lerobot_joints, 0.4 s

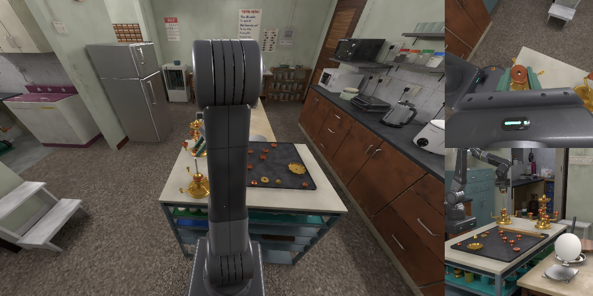R joints -11 22 85 39 90 64, 421 159 262, -34 57 -75, 86 51 0, 33. Torso joints 505. Base. Camera -83 7 679, 79 6 -61, 7 -100 0
{"j1.pos": -10.8, "j2.pos": 22.2, "j3.pos": 85.0, "j4.pos": 38.8, "j5.pos": 89.5, "j6.pos": 64.2, "grip.pos": 30, "t1.pos": 504.9, "forward.pos": 0.0, "left.pos": 0.0, "turn_left.pos": 0.0}

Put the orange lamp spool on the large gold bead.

{"j1.pos": -11.9, "j2.pos": 22.7, "j3.pos": 86.8, "j4.pos": 39.2, "j5.pos": 87.2, "j6.pos": 63.6, "grip.pos": 21, "t1.pos": 504.9, "forward.pos": 0.0, "left.pos": 0.0, "turn_left.pos": 0.0}
